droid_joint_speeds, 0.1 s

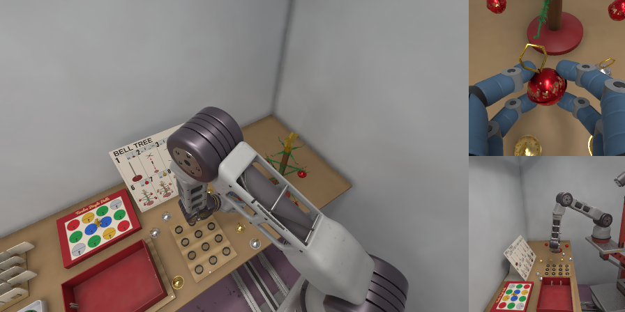R joints -8 56 115 115 -57 83, 644 -132 115, -15 -79 -59, -97 23 -5, 19, tips 19 -18 146, 18 17 146, -18 17 145, -18 -17 146. Torso joints 521. Base. Camera 360 223 939, 43 -46 -78, -73 -68 0

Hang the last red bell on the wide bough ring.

[0.21, 0.41, -0.94, 0.94, -0.77, -0.13, 0.97, 0.000, 0.000, 0.000, 0.000, 0.000, 0.000, 0.000, 0.000, 0.000, 0.000, 0.000, 0.000, 0.000, 0.000, 0.000, 0.00]
